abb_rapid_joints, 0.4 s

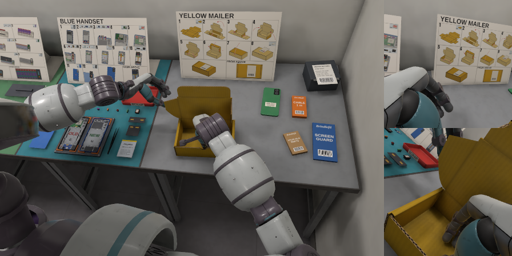R joints 44 37 -39 114 32 -69 20, 643 -110 24, 2 1 -100, 89 46 2, 23, tips 21 37 153, 30 80 154, 6 81 154. L joints 67 48 -62 111 34 -48 90, 733 67 131, 12 -63 -77, -98 -19 0, 36, tips 21 -29 153, 30 -86 155, 6 -86 155. Torso joints 496. Base. Camera 22 -358 986, 55 25 -79, 29 -95 -10
T_ROB_R: MoveAbsJ [43.6,37.1,-38.6,114.2,31.8,-69.0,20.3], vmax, fine, tool0;
T_ROB_R: g_MoveTo 22.8;
T_ROB_R: Set_thumb [20.6,37.2,152.9];
T_ROB_R: Set_index [30.0,80.2,154.3];
T_ROB_R: Set_middle [5.7,80.6,154.1];
T_ROB_L: MoveAbsJ [66.7,47.6,-61.7,111.1,34.0,-48.1,90.0], vmax, fine, tool0;
T_ROB_L: g_MoveTo 36.3;
T_ROB_L: Set_thumb [21.2,-29.4,153.3];
T_ROB_L: Set_index [29.8,-86.1,155.0];
T_ROB_L: Set_middle [5.6,-85.9,154.7];
Set_torso [496.5];
Set_base [0.0,0.0,0.0];

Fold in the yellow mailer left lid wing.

T_ROB_R: MoveAbsJ [42.5,37.1,-38.8,113.6,30.7,-67.1,20.2], vmax, fine, tool0;
T_ROB_R: g_MoveTo 29.7;
T_ROB_R: Set_thumb [23.4,30.0,155.0];
T_ROB_R: Set_index [30.0,80.3,154.3];
T_ROB_R: Set_middle [6.4,80.1,154.1];
T_ROB_L: MoveAbsJ [66.5,45.9,-62.6,112.7,31.3,-50.1,92.1], vmax, fine, tool0;
T_ROB_L: Set_thumb [21.2,-30.0,153.5];
T_ROB_L: Set_index [29.8,-85.5,155.0];
T_ROB_L: Set_middle [5.6,-85.7,154.6];
